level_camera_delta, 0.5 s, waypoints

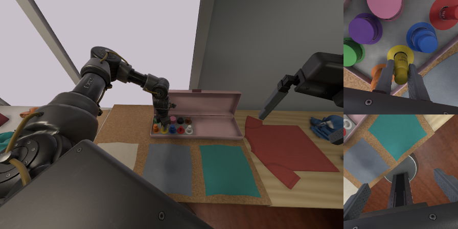R 255 182 143, 0 100 0, 87 0 -50, 110. L -51 592 446, 0 100 0, 47 0 -88, 24. Base. Head 30 47. Camera 1462, 0 73 68, 100 0 0

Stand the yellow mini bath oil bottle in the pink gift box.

R500500500 L500512500499500500493 B500500500 E500501
